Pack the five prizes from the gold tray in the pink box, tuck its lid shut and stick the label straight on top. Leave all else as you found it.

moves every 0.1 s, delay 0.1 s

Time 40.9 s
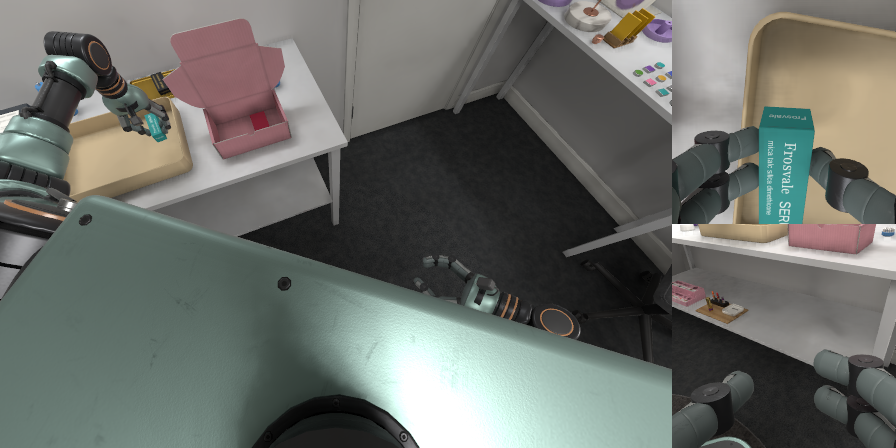C567 R552645280421534550554500584035t500474646i512525647m488525647e597598176 L371637382492599514413500451024t500521645i512480647m488480646e381582295 E517568

hold
hold
hold
hold
hold
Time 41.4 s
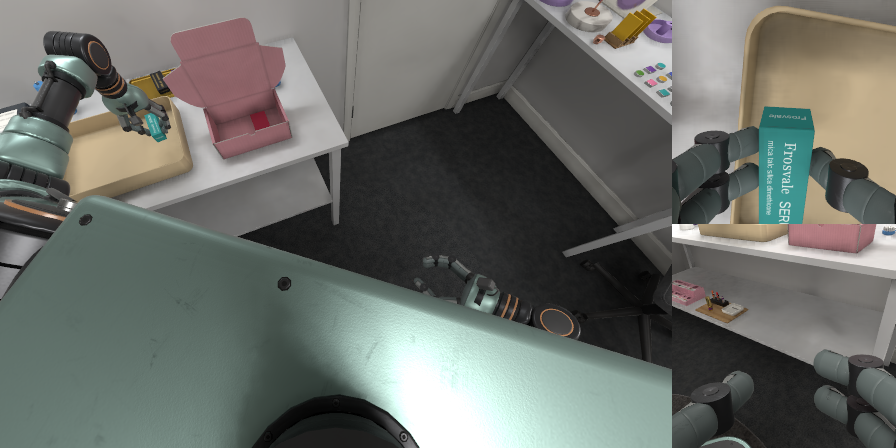C568 R552645279421535550554500584035t500474646i512525647m488525647e598598175 L372638381492599514413500451024t500521645i512480647m488480646e382582294 E517568

hold
hold
L514499504
L529496509500501500500
L544495513500502500500
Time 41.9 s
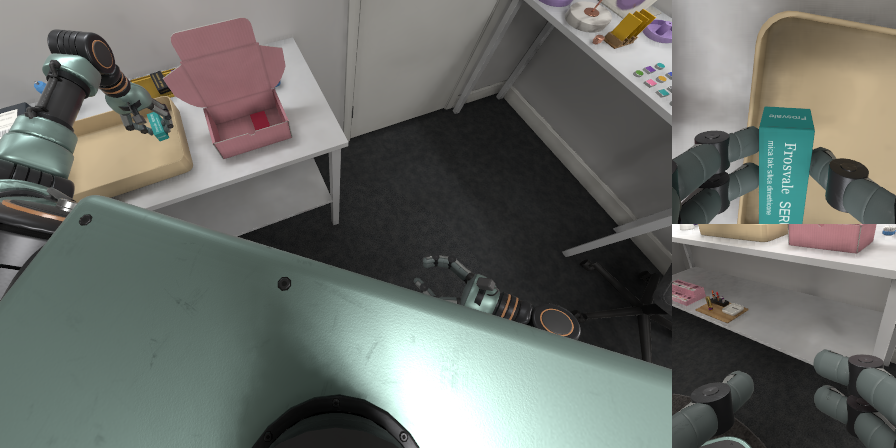C568 R552645279421535550554500584035t500474646i512525647m488525647e598598175 L376638383493599514413500451024t500521645i512480647m488480646e383582295 E517568

L551494515500503500500
L556495516500503500500
L557495516
L555497514500502500500
L557498514501503500500
